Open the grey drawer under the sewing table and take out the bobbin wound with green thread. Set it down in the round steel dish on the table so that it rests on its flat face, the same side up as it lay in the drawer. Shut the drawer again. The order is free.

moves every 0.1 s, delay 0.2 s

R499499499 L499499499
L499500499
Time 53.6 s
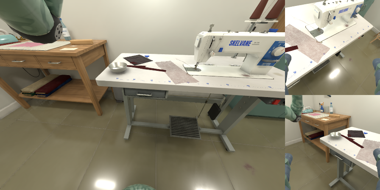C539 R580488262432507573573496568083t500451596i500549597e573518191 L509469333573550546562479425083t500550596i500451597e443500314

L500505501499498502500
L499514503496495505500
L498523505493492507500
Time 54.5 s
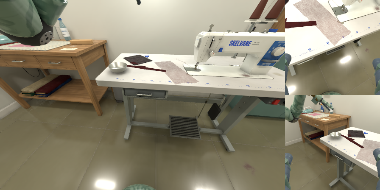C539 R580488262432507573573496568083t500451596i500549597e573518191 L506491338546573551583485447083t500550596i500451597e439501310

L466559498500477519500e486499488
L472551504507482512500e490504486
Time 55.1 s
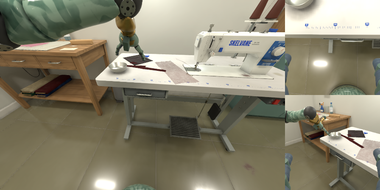C539 R580488262432507573573497568083t500451596i500549597e573518191 L489526340493581559598516489083t500550596i500451597e430502301

L504528506522514502500e498514481
L512523505522520505500e501516481
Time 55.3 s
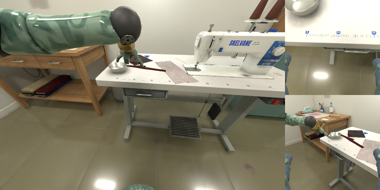C539 R580488262432507573573497568083t500451596i500549597e573518191 L487536344492569572598518494083t500550596i500451597e429504298

L519518503522525509500e505518482
L521516499522527514500e507519482
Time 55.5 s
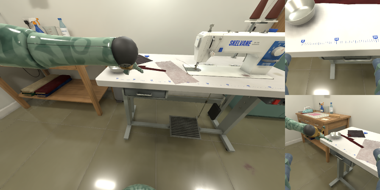C539 R580488262432507573573497568083t500451596i500549597e573518191 L488542346499556583597522487083t500550596i500451597e429507294

L514517494522524521500e506516482
L502518488522519526500e503511483
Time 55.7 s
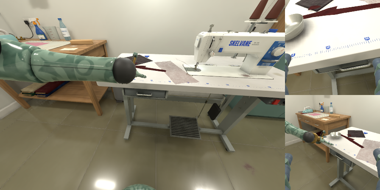C539 R580488262432507573573497568083t500451596i500549597e573518191 L492547347512542590591531474083t500550596i500451597e430511289

L492519483521515529500e498505483
L486519480519513529500e495502483
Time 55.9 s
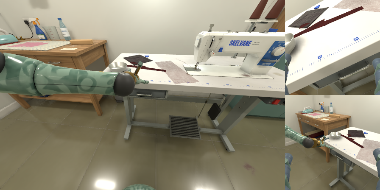C539 R580488262432507573573497568083t500451596i500549597e573518191 L496550346523529593579550465083t500550596i500451597e431515285

L485517478518512528500e494500484
L486515476516512526500e494499485
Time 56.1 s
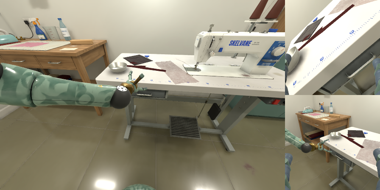C539 R580488262432507573573497568083t500451596i500549597e573518191 L495555343529520594562571466083t500550596i500451597e431516282

L489514476514512523500e495499487
L491513477512511520500e496499489
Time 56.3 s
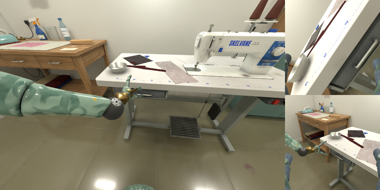C539 R580488262432507573573497568083t500451596i500549597e573518191 L492559338534514593541586472083t500550596i500451597e429516278

L493512478510510517500e497499490
L494510481508509514500e497499491
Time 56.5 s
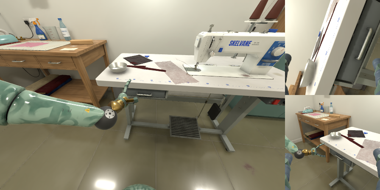C539 R581488262432507573573497568083t500451596i500549597e573518191 L490561334539512592527593477083t500550596i500451597e428516275

L495507485506507510500e497499494
L496505488504505507500e498499496
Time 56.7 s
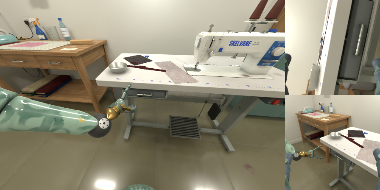C539 R581488262432507573573497568083t500451596i500549597e573518191 L488564329544510589511598483083t500550596i500451597e427516273

L498503493502503504500e499499497
L499501497
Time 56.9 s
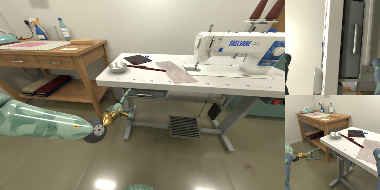C539 R581488262432507573573497568083t500451596i500549597e573518192 L487567324550510586499599489083t500550596i500451597e427515271

hold
L500499500500500500500
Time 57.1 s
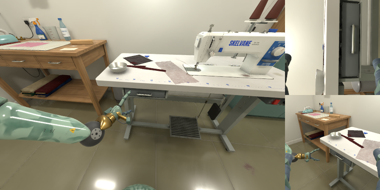C539 R581488262432507573573496568083t500451596i500549597e573518192 L486568323552510585495599491083t500550596i500451597e426515270

hold
hold
R499504500e501503499 L499504499e500503505
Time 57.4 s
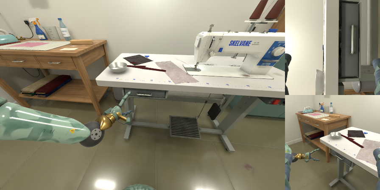C539 R581488262432507573573497568083t500451596i500549597e573518191 L487568323552511585494599491083t500550596i500451597e426515270

R499512500e503510497 L499512499e500509510
R500519500e503517496 L499519500e501516512
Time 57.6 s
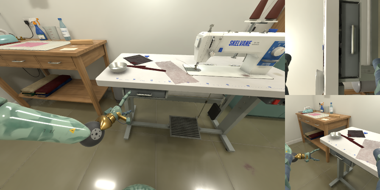C539 R581488262432507573573496568083t500451596i500549597e573518191 L487568323552511585495599491083t500550596i500451597e426515270

R500523499e502520496 L499523500e502520510
R499524499e501521496 L500525499e503521508
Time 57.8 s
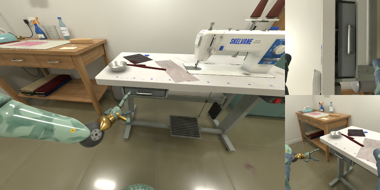C539 R581490263432507573573497568083t500451596i500549597e574518191 L486570322552511585495599491083t500550596i500451597e427515272

R499522499e501521497 L500522499e502520507
R499520499e502520498 L499520500e501518506
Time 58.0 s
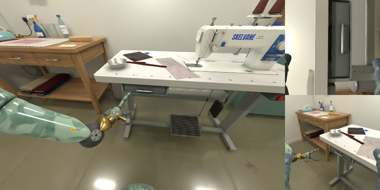C539 R581492262432507573573497568083t500451596i500549597e575519189 L487572321552511585495599491083t500550596i500451597e428516273

R499515499e504518498 L500516500e499516506
R499508499e505512499 L500508500e497510505
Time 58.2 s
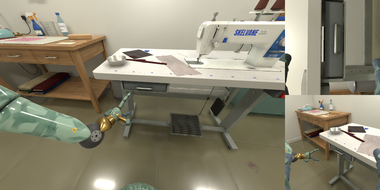C539 R582495260432507573573497568083t500451596i500549597e575521186 L487574320552511585495599491083t500550596i500451597e429518274

Le498503503
R499499499
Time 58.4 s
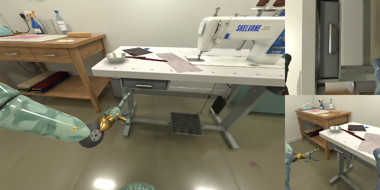C539 R576493264433507574574497568083t500451596i500549597e571521190 L483573324552511585494599491083t500550596i500451597e424517280

R499499499
hold
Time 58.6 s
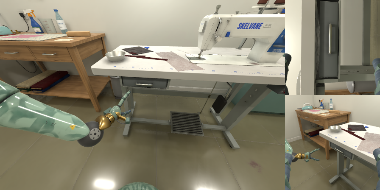C540 R580490266432507573573496568083t500451596i500549597e576519192 L486569325551511585495599491083t500550596i500451597e427514281

Lt500499500i500501500
L501500503t500490500i500512500
L503500510t500488500
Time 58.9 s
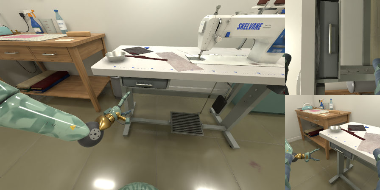C539 R580490266432507573573496568083t500451596i500549597e576519192 L486570325551511585495599491083t500550596i500451597e427515281

L505501516t500489500i500511500
L506501521t500492499i500510499
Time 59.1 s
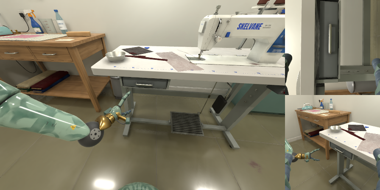C539 R580490266432507573573497568083t500451596i500549597e576519192 L486570326551511585495599491083t500547597i500453597e427515281

L507501523t500493500i500511500
L507501523i500511500
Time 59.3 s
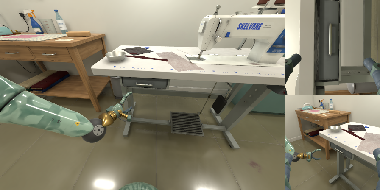C539 R580490266432507573573497568083t500451596i500549597e576519192 L487570328551511585495599491068t500540597i500461597e428515283

L506500522t500495500i500512500
L506500522t500494500i500510500
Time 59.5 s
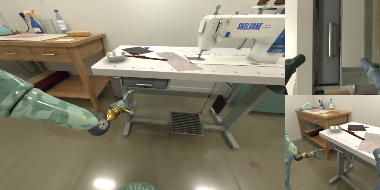C540 R580490266432507573573497568083t500451596i500549597e576519192 L488570333551511585495599491059t500535596i500466597e430516285

L507501523t500493500i500505500
L508501523t500492500i500504500
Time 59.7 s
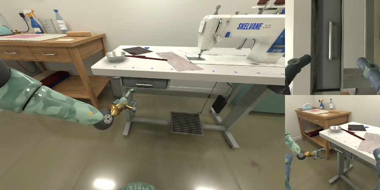C540 R580490266432507573573497568083t500451596i500549597e576519192 L490570340551511585495599491047t500532597i500474597e432517287

L507501522t500493500
L507501522
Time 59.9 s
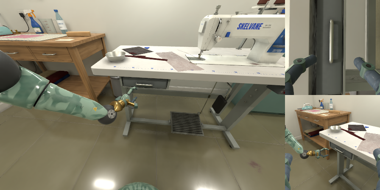C540 R580490266432507573573497568083t500451596i500549597e576519191 L492571345551511585495599491038t500528597i500479597e434518290

L508501522t500497499i500505499
L509501522t500492498i500514496
